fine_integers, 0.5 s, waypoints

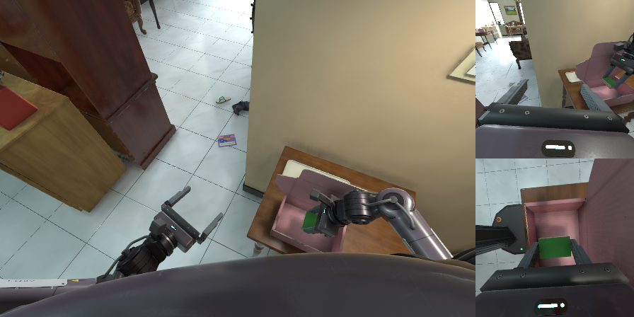R 305 -277 902, 16 27 -95, 85 -52 0, 62. L 351 62 1048, 70 -66 -25, -70 -71 -10, 110. Base. Camera 122 -9 1622, 54 -6 -84, -12 -99 0
30531,-27686,90248,-25784,-14419,-4122,6168,35063,6222,104806,20157,-9277,16248,11000,0,0,0

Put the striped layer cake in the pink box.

33746,-23700,89453,-25788,-14408,-4163,6155,35048,6207,104811,20141,-9269,16263,11000,-10,-5,5
